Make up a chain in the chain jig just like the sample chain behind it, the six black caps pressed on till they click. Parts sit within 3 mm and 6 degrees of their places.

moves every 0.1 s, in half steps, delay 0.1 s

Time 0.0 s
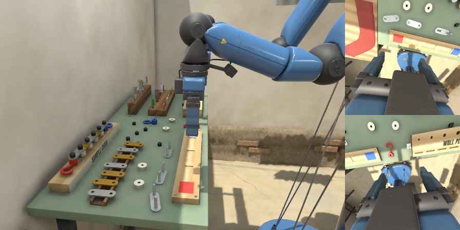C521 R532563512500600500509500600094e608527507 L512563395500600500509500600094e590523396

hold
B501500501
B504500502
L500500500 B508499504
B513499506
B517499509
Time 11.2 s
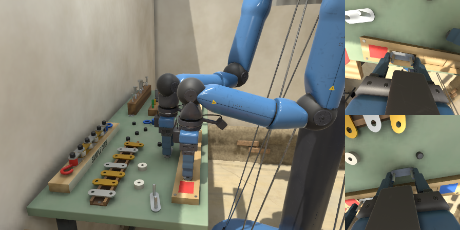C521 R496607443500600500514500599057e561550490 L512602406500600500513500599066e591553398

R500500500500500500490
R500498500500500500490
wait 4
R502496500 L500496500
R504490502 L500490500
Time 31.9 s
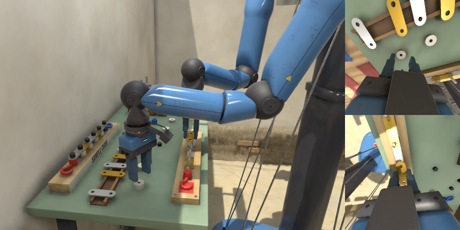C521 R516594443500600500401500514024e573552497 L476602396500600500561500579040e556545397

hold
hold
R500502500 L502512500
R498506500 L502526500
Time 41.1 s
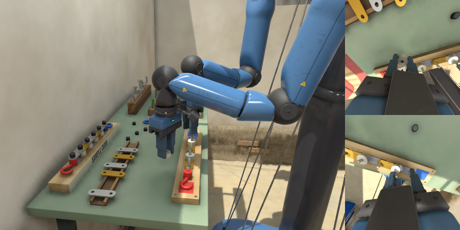C521 R515593456500600500461500592040e577553502 L496595415500600500561500579027e572550401

R470496613 L544486493
R469506619 L544492493
R469518621 L542498493
R467524621 L538502493
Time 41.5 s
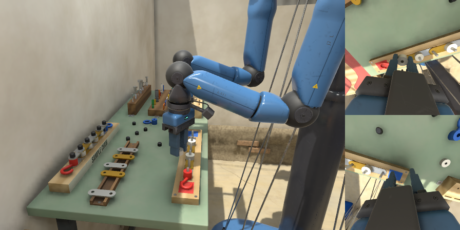C521 R508593481500600499461501592040e582553505 L505592413500600500561500579027e581552400

R467526619 L534506493
R470528613 L526508496
R473528600 L516506499
R479522574 L506502500
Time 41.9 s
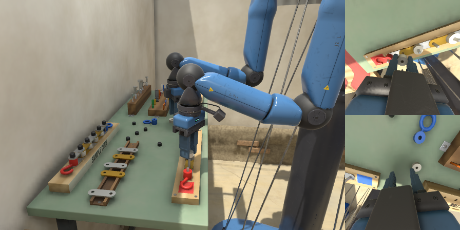C521 R502599506500600499462501592040e581553505 L512594412500600500561500579027e588553398

R487516545
R494510521
hold
R500500500
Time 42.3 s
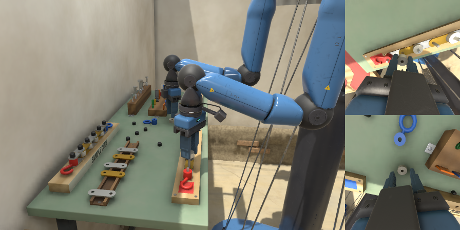C521 R499602515500600500461501592040e578553505 L512594412500600500561500579027e589553398

hold
R500502500
R500512500 L500504500
R502524498 L500510500
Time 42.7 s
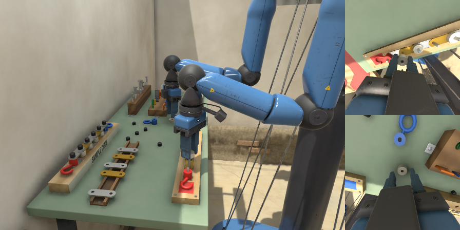C521 R499603515500600500461500592040e578553505 L512594412500600500561500579027e589553398

R502530498 L500512500
R500528498500500500460 L500512500
R500518500 L502518500
R500508500 L502524500
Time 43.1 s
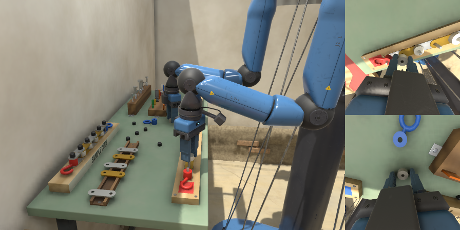C521 R499609514500600500461500592040e578553505 L512597412500600500561500579027e589553398

L500528500
L500526500500500502510
L500518500
R500498500 L500508500
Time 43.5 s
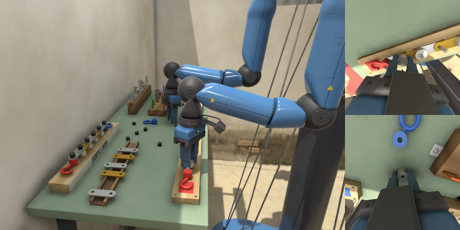C521 R499609514500600500461500592028e579553505 L513603412500600500561500579027e591553398

R500494500
R500490496
R503480482
R507468463
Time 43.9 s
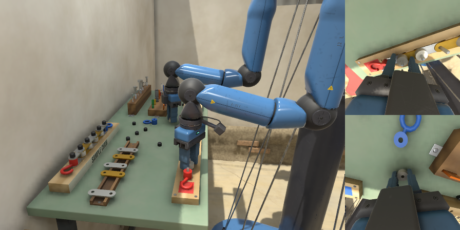C521 R499608513500600500462500592028e579553505 L512603412500600500561500579037e591553398

R513464439 L500496500
R518466420 L500490500
R520472412 L500480500
R519476408 L498470500500498498500
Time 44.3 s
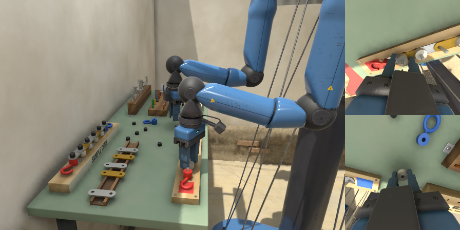C521 R502600499500600501462499592028e581553505 L512602412500600500561500579037e591553398

R519478406 L486460499500496498500
R519478406 L468458496500492500495
R519480404 L437474493500484500500
R519482404 L409490489500478500500
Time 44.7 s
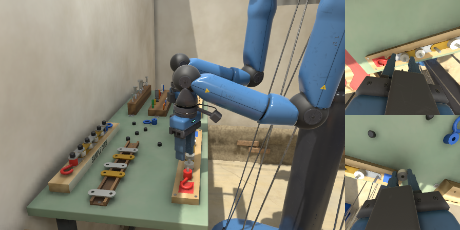C521 R507595479500600501461499592028e581553505 L507594411500600500557500582037e586553399

R519486404 L389502486500472500500
R517488406 L381512485500470500500
R519492406 L379518485500470500500
R519496406 L381520487500470502500
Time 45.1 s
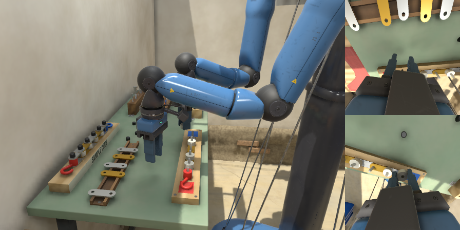C521 R511592458500600500461500592028e576553502 L483595408501600500538499592032e564548400

R519502410 L387524488500472502500
R516508421 L399526487498474502500
R512508443 L427522491498480502500
R507506465 L456516495500488502500
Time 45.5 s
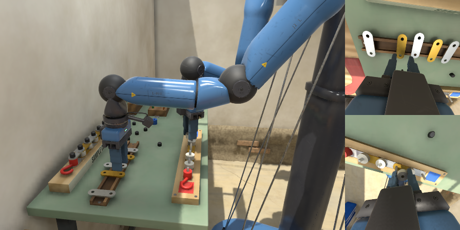C521 R515593440500600500461500592028e571552495 L459600405501600500519500598032e541536401

R505502484 L480508499
R502500496
hold
hold
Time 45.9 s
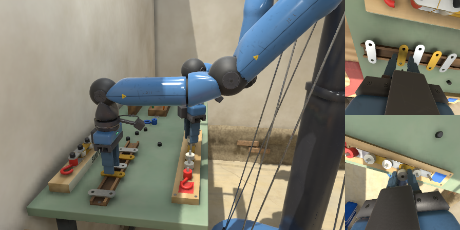C521 R516594437500600500462500592028e570552493 L455602405500600500515500599032e534531401

R500504500 L500516498
R500510500 L502530498500500500468
R500512500 L502524498
R500514500 L500508500
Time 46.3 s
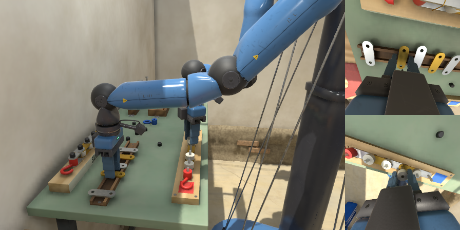C521 R516595437500600500462500592028e570552493 L456606405500600500515500599032e534531401

R500518500
R500524500
R500528500
R500526500500500500510
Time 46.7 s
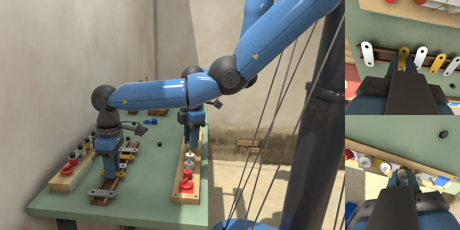C521 R516600437500600500461500592028e570552494 L456606405500600500515500599024e534531401

R502518500
R502508500 L500500500
hold
hold
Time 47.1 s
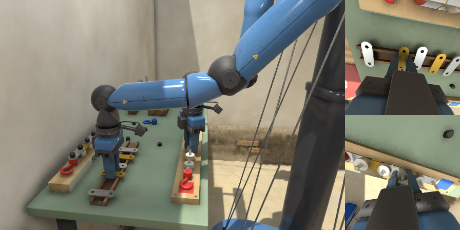C521 R516603437500600500462500592034e571552494 L456606405500600500515500599024e534531401

hold
hold
R500496500
R500490500
R500480500 L500496500
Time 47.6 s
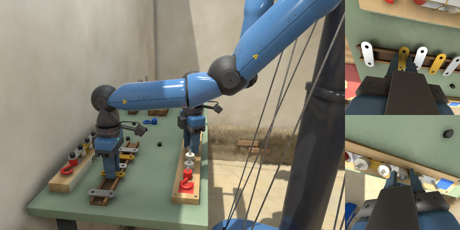C521 R516603437500600500461500592038e571552494 L456606405500600500515500599024e534531401

R498470502 L502490502500502500500
R497462508 L511478507500508500500
R491462519500504500500 L525470514500518500500
R479472542500512500500 L548468528500534500500
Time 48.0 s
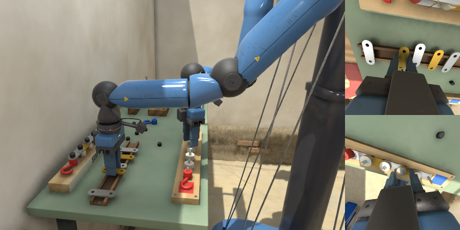C521 R515596438500600500462500592038e570552494 L457603406500600500520500598024e535532401

R467484569500520500500 L567472543500548500500
R457494591500524500500 L580478550500556498500
R448500606502528502500 L588480556500562498500
R446506610502530502500 L588482556500566500500
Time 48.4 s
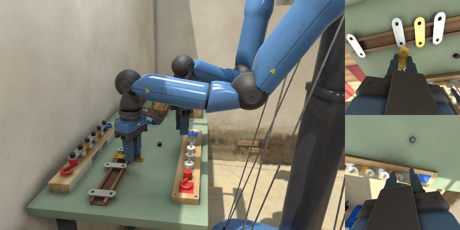C521 R507593454500600499477501597038e571552497 L472597415500600500554500584024e549541403

R446508608500530500500 L588484556500566498500
R444510608500530500500 L590486555500564498500
R444512608502530502500 L590490555500564498500
R444516610502530502500 L590492555500566498500
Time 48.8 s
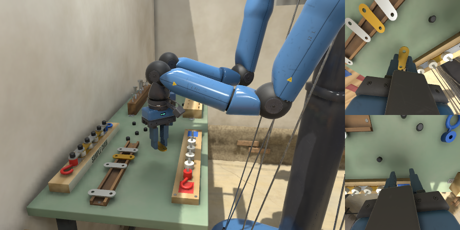C521 R495595478500600499500501600038e570552501 L492594427500600500587500549024e565548405

R446518610502528500500 L588494554500564500500
R447518602502528500500 L582500552500560500500
R453518592502526502500 L574506547500554498500
R465516567502518502500 L555508532502540498500
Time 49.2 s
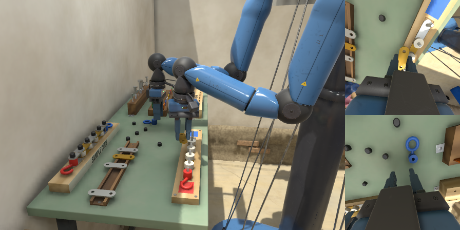C521 R483599501500600499521501598038e563551504 L510593439499600499600501504024e579552404

R479512540502510502500 L534508520502524498500
R489506519 L515504509500512500500
R496500506500502500500 L504502502500504500500
L500500500
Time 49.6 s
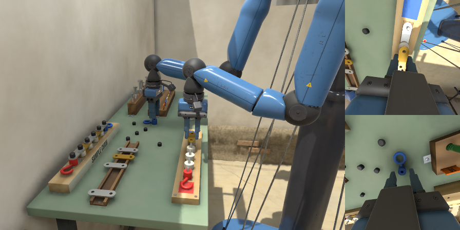C521 R479601509500600500528500596038e559550506 L517594443500600500599500487024e584552403

R500500498
hold
hold
R500512498 L500504500
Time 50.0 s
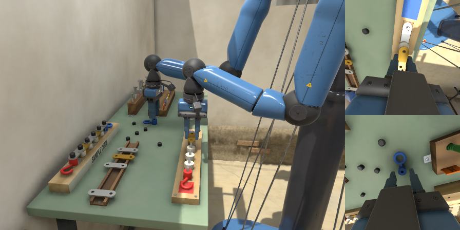C521 R479601509500600500528500596038e559550506 L516595443500600500599500487024e584552403

R502526496 L500510500
R502532498 L500512500
R500528500500500500462 L500510500
R500518500 L500516500
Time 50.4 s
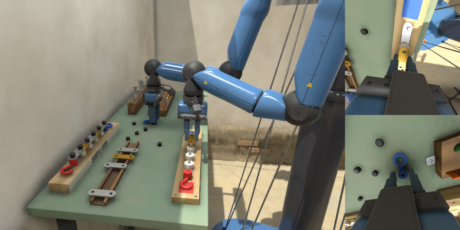C521 R479607509500600500528500596038e559550506 L516597443500600500599500487024e584552403

L502522500500500500510
L502516500500500500509
R500500500 L500506500
hold
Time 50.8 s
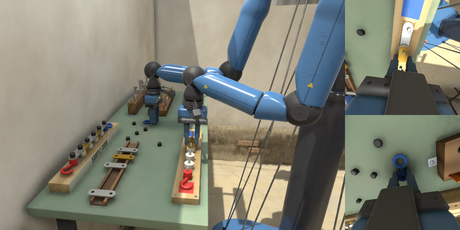C521 R479608509500600500528500596024e559550506 L516600443500600500599500487024e585552403

hold
hold
hold
L500496500
L500490500
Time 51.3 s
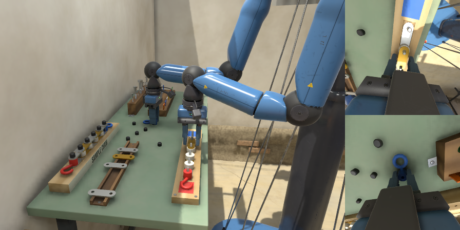C521 R479608509500600500528500596024e559550505 L516600443500600500599500487033e584552403

R502496500 L494478500500494500500
R504490496500504500500 L484470499500486500500
R515478481500516500500 L460470499500468500500
R531466464502530500500 L436476499500448500500
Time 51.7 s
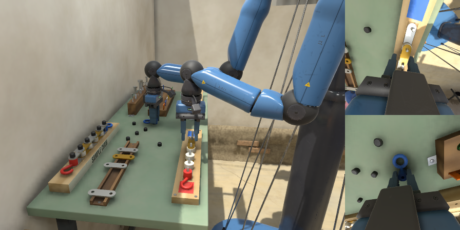C521 R480607508500600500531500595024e559550505 L514595443500600500600500496033e583552404

R552458440502550500500 L416488498500432500500
R566452419500568500500 L404502497500422500500
R575458408498578500500 L400510497500420500500
R577468406498582500500 L402512497500420502500
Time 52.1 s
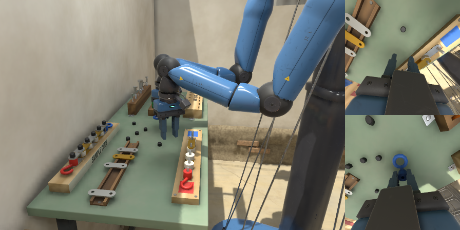C521 R492597493500600501567500574024e569552503 L494594442501600500588499547033e568549409

R577474406498580500500 L402516497500420502500
R576480410498578500500 L404520497500420500500
R574488414500576498500 L408522497500424500500
R566494419500570498500 L416522498500432502500
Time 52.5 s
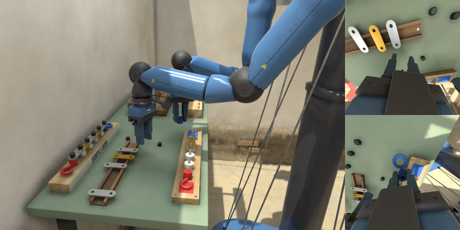C521 R509592473499600501597501523024e580553504 L473598442501600500545499589033e550540414

R550500438498552498500 L436520499500448502500
R531504462498532500500 L462514499500468502500
R517504483498516500500 L482508501500486502500
L494502502500496502500
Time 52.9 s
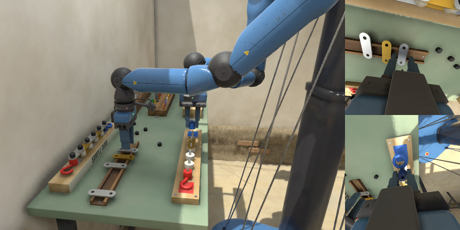C521 R518593462500600500599500489024e582553506 L461602441501600500513500599033e536530416

R502500500
L502500500
hold
hold
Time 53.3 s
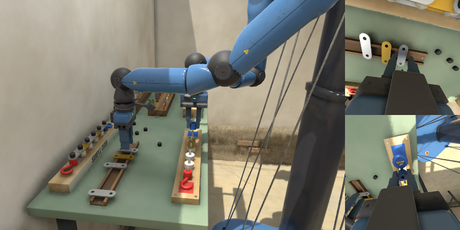C521 R519593462500600500599500488024e583553506 L460602441500600500512500599033e535529416

R498504498 L502516500
R498508498502498500500 L504528500500500500467
R500510500 L502522500
R500512500 L500508500
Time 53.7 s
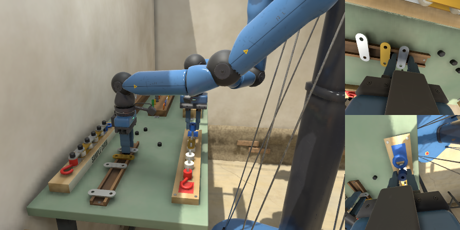C521 R519594461500600500599500489024e583553506 L461606441500600500512500599033e535529417

R502520500
R502526500
R500530500
R500530500498500500510
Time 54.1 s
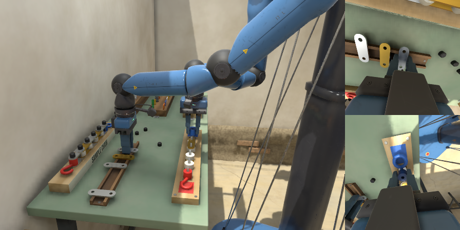C521 R519599461500600501599500489024e583553506 L461606441500600500512500599024e535529417

R500520500498500500509
R500508500500500500500
hold
hold
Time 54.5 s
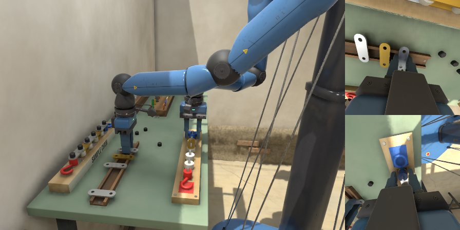C521 R519603461500600500599500489033e584553507 L461606441500600500512500599024e535529417

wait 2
R500496500
R500490500
R500478500
R500470502
